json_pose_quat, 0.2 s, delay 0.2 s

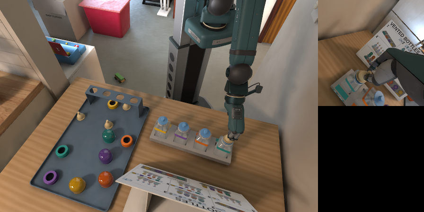R 572 -241 170, 2 4 -100, 86 -51 -1, 0, tips 15 37 124, 16 59 125, 7 44 63. Base. Camera 773 -640 812, -54 26 -80, 42 91 2
{"arm": {"position": [0.572, -0.241, 0.170], "rotation": [0.015, -0.869, -0.494, -0.019], "gripper": 0.000, "thumb": [0.015, 0.037, 0.124], "index": [0.016, 0.059, 0.125], "middle": [0.007, 0.044, 0.063]}, "base": [0.000, 0.000, 0.000]}

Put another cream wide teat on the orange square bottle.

{"arm": {"rotation": [0.015, -0.868, -0.495, -0.020], "gripper": 0.012, "thumb": [0.015, 0.028, 0.124], "index": [0.015, 0.065, 0.126], "middle": [0.006, 0.044, 0.069]}}
